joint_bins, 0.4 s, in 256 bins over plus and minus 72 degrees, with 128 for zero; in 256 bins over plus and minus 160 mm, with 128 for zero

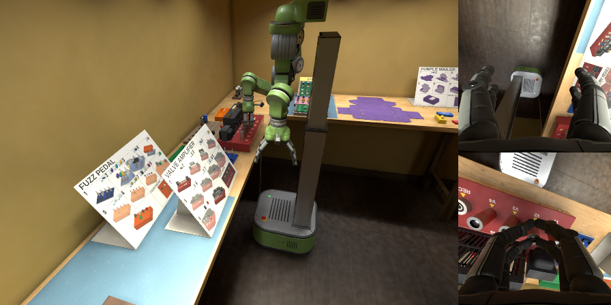R joints -61 -15 50 81 117 150 69, 260 133 134, 2 3 -100, -34 94 2, 0, tips 19 -6 147, 18 7 147, -18 9 145, -18 -12 145. L joints 96 -28 87 55 117 151 -152, 41 572 205, 0 0 -100, 99 12 1, 126, tips 18 74 147, 18 -74 147, -18 -74 147, -18 74 147. Torso joints 841. Base. Camera -44 1382 722, 28 -81 -51, -95 -30 -4

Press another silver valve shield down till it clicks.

127 125 134 130 123 132 126 5 128 124 129 128 132 128 128 130 129 128 131 129 129 126 129 129 128 128 127 255 128 128 128 128 128 128 128 128 128 128 128 128 128 128 128 128
